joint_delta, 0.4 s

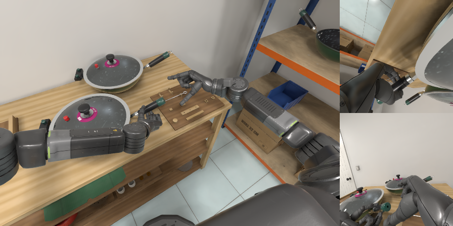R joints 17 51 -19 91 128 -36 -26, 508 -238 193, 16 87 -48, 90 8 44, 70, tips 15 -12 123, 15 101 125, 6 44 75, -10 40 66, -22 39 60. L joints 75 8 -112 92 8 -50 -53, 520 -111 105, 97 -25 -2, 13 44 89, 24, tips 15 -27 124, 24 -66 125, 7 -65 125, -10 -43 55, -22 -42 51. Torso joints 386. Base. Head -22 50. Camera 64 -32 633, 60 -24 -77, -38 -93 0

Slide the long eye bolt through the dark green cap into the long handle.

R615523404446430454580480t500516500i500489500m500500500l500500500 L500501500500499501501485t502484495i500506498m499510496r500501500l500500500 B500500500
